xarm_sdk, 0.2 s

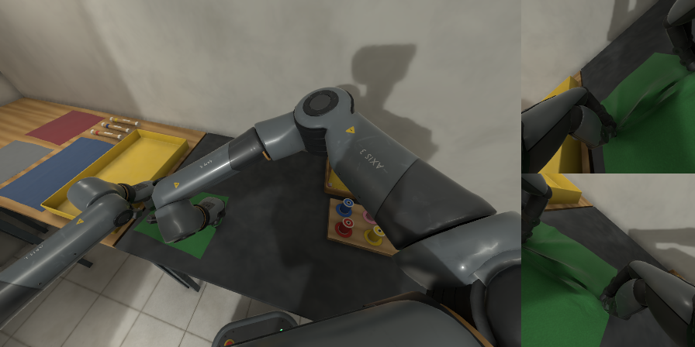R 444 74 0, 0 0 -100, 87 -49 0, 0, tips 16 44 121, 24 51 125, 6 48 122, -14 43 56. L 535 239 3, 1 0 -100, -87 49 -1, 0, tips 17 -37 123, 24 -48 124, 6 -47 124, -14 -43 56. Base. Head -12 48. Camera 126 -17 553, 65 -14 -74, -21 -98 0
right.set_servo_cartesian([444.4, 74.2, 0.4, 179.8, -0.1, 60.7])
right.set_gripper_position(0)
right.move_thumb(15.9, 44.1, 121.2)
right.move_index(23.8, 50.5, 124.8)
right.move_middle(5.6, 48.4, 121.9)
right.move_ring(-13.6, 42.7, 56.1)
left.set_servo_cartesian([535.2, 238.9, 3.2, -179.7, 0.2, -119.2])
left.set_gripper_position(0)
left.move_thumb(17.2, -37.0, 122.9)
left.move_index(23.6, -48.1, 124.1)
left.move_middle(5.6, -47.0, 124.5)
left.move_ring(-13.5, -42.7, 56.5)
base.move(0.0, 0.0, 0.0)
head.move(-11.9, 48.1)

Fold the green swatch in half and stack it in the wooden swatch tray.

right.set_servo_cartesian([443.7, 75.5, 4.3, 179.9, 0.1, 60.7])
right.move_thumb(20.3, 68.3, 109.0)
right.move_index(22.8, 34.0, 117.3)
right.move_middle(5.6, 38.4, 115.9)
right.move_ring(-13.4, 42.5, 56.5)
left.set_servo_cartesian([532.4, 240.7, 4.0, -180.2, 0.0, -119.2])
left.move_thumb(21.0, -67.1, 108.6)
left.move_index(22.7, -31.7, 116.5)
left.move_middle(5.6, -32.6, 115.6)
left.move_ring(-13.4, -42.7, 56.6)
head.move(-11.8, 48.1)
